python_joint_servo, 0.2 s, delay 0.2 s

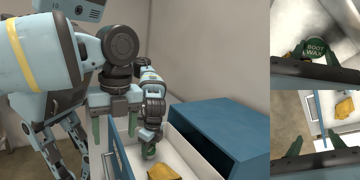R joints 127 45 -91 95 -79 98 -84, 516 -246 272, -1 -1 -100, 70 71 -1, 73. L joints 108 -1 -104 62 -87 76 -132, 546 -33 50, -1 0 -100, 25 97 0, 54. Torso joints 436. Base. Camera 668 -479 500, -38 85 -37, 90 43 5
right.servo_j([2.221, 0.778, -1.584, 1.667, -1.383, 1.718, -1.464])
right.gripper.move(0.073)
left.servo_j([1.891, -0.015, -1.813, 1.074, -1.525, 1.322, -2.297])
left.gripper.move(0.054)
torso.move(0.436)
base.move(0.000, 0.000, 0.000)

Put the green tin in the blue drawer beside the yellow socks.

right.servo_j([2.220, 0.778, -1.584, 1.666, -1.383, 1.718, -1.465])
left.servo_j([1.868, -0.023, -1.823, 1.054, -1.538, 1.303, -2.305])
left.gripper.move(0.044)
